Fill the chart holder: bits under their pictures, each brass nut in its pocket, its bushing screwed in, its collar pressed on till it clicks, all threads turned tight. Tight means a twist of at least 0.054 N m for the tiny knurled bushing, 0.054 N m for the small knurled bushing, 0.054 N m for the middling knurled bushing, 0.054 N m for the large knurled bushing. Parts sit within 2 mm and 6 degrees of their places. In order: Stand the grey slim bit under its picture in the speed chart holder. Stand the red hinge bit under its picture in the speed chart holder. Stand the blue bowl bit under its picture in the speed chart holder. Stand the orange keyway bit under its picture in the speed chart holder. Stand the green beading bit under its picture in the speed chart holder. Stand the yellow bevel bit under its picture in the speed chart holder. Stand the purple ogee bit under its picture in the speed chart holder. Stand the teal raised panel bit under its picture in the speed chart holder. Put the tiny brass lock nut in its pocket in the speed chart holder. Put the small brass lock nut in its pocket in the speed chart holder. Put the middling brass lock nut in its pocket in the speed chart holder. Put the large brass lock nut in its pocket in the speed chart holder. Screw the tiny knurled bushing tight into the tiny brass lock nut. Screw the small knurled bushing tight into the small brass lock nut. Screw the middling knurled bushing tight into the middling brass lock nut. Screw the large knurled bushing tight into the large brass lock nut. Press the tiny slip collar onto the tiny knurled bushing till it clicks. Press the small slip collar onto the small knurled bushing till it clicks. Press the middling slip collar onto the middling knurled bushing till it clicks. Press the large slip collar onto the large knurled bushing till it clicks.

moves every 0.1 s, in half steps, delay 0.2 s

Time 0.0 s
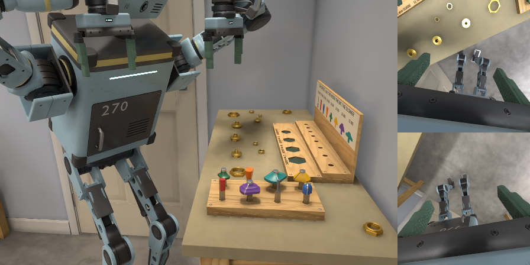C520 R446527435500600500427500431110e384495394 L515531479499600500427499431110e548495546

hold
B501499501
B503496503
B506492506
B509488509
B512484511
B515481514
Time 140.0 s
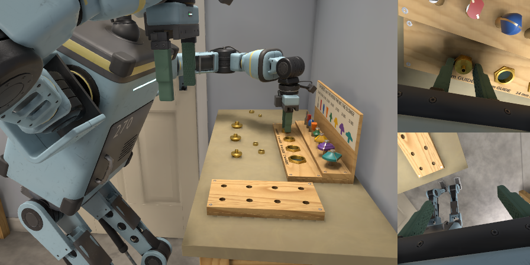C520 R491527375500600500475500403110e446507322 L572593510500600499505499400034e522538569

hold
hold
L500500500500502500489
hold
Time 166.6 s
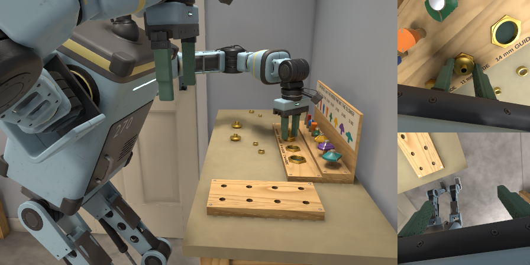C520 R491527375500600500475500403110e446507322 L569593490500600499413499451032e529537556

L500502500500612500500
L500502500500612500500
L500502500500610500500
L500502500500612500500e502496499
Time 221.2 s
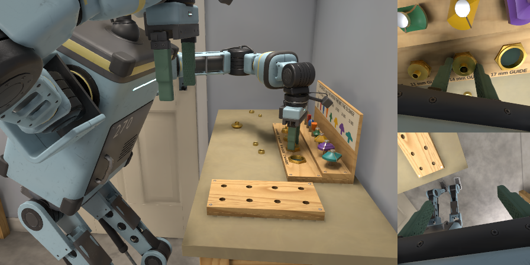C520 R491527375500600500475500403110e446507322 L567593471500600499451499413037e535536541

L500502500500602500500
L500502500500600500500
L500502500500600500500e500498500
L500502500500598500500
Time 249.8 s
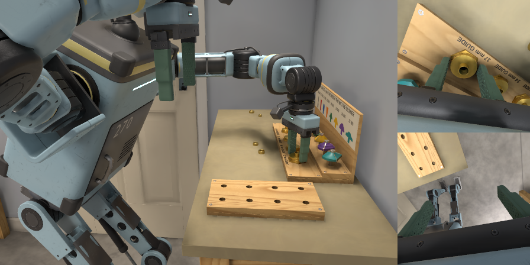C520 R491527375500600500475500403110e446507322 L564593451499600499464501593049e538536523

L500500500500388500500e500496500
L500500500500388500500
L500498500500388500500
L500500500500388500500e500496497
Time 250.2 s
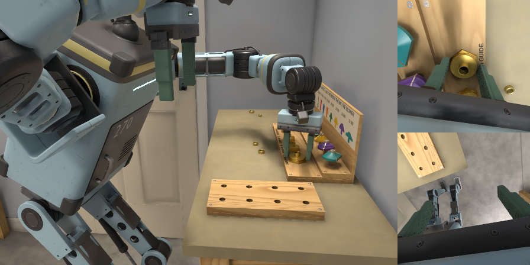C520 R491527375500600500475500403110e446507322 L564593451500600499407500536049e538536523

L500500500500388500500
L500498500500390500500
L500500500500390500500e500498500
L500500500500388500500
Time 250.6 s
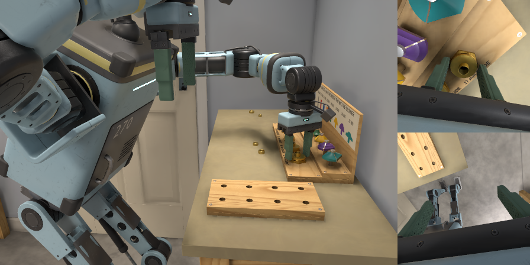C520 R491527375500600500475500403110e446507322 L564593451500600499411499455049e538535523

L500500500500386500500
L500500500500388500500e500496497
L500500500499388498500
L500498500499388498500
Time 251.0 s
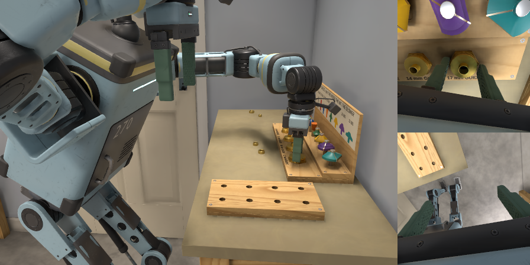C520 R491527375500600500475500403110e446507322 L564593451499600500473499404049e538535523

L500500500500388500500e500498497
L500500500500388500500
L500500500500388500500
L500500500500388500500e500496500
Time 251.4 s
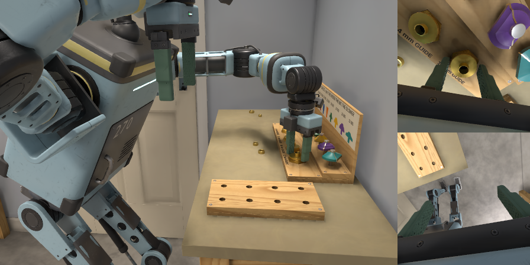C520 R491527375500600500475500403110e446507322 L564592451499600499544500410049e538535523

L500500500499388498500
L500500500499396498500
L501500502500434500500
hold
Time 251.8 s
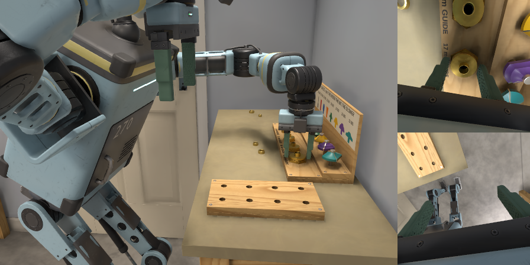C520 R491527375500600500475500403110e446507322 L564592451500600499598500482049e538534523

L499500498500496500500
hold
L500500500500500500491
L500500500500502500500
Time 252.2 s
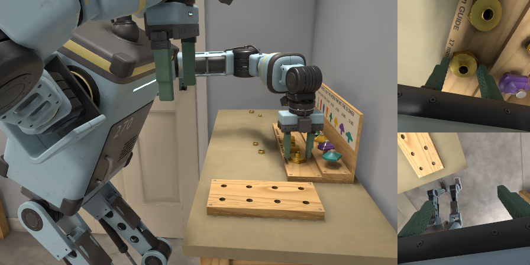C520 R491527375500600500475500403110e446507322 L564592451499600499600501501049e538535523

hold
L500500500
L500500500500524500500e500494497
L500500500500568500495
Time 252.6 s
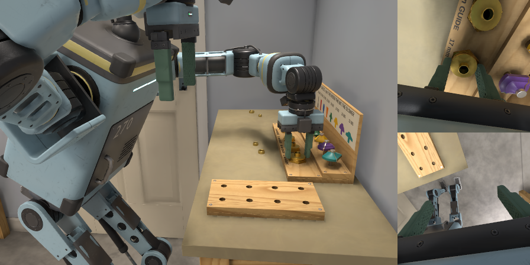C520 R491527375500600500475500403110e446507322 L564592451499600499600501501043e538535523

L500500500500600500500
L500500500500612500500e500500500
L500500500500612500500
L500500500500612500500
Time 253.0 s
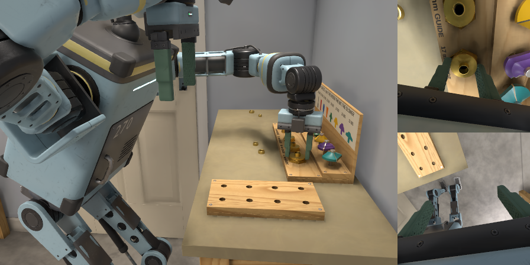C520 R491527375500600500475500403110e446507322 L564592451500600499591500459043e538535523

L500500500501612502500e500500497
L500500500501612502500
L500500500500612500500
L500500500500612500500e500500500
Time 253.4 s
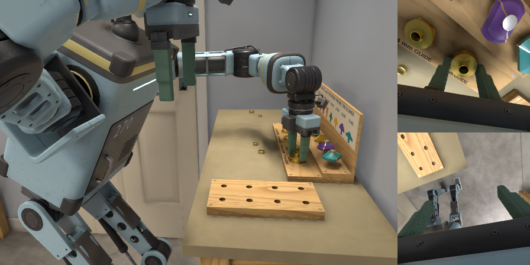C520 R491527375500600500475500403110e446507322 L564592451499600499520499402043e538535523

L500500500500612500500
L500500500500612500500
L500500500500610500500e500500500
L500500500500612500500
